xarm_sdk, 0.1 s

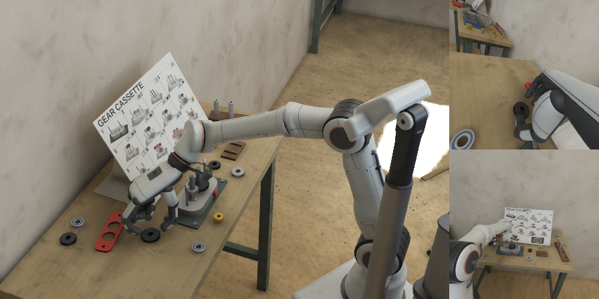R 482 432 26, -13 17 -98, 25 96 14, 33, tips 22 29 161, 22 104 162, 9 62 105, -14 57 94, -30 56 84. Base. Camera -624 947 1246, 65 -44 -62, -57 -82 -1
arm.set_servo_cartesian([482.0, 432.0, 25.5, 172.1, -9.7, 166.5])
arm.set_gripper_position(205)
arm.move_thumb(21.9, 29.0, 160.6)
arm.move_index(22.0, 104.3, 162.3)
arm.move_middle(9.1, 62.2, 105.2)
arm.move_ring(-13.9, 57.0, 94.0)
arm.move_little(-30.0, 55.5, 84.3)
base.move(0.0, 0.0, 0.0)

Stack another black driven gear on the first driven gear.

arm.set_servo_cartesian([482.0, 431.8, 23.6, 172.2, -12.4, 166.0])
arm.set_gripper_position(209)
arm.move_thumb(22.0, 29.0, 160.6)
arm.move_index(21.3, 105.0, 162.4)
arm.move_middle(9.1, 62.2, 105.3)
arm.move_ring(-14.0, 57.1, 93.3)
arm.move_little(-29.5, 55.6, 84.3)
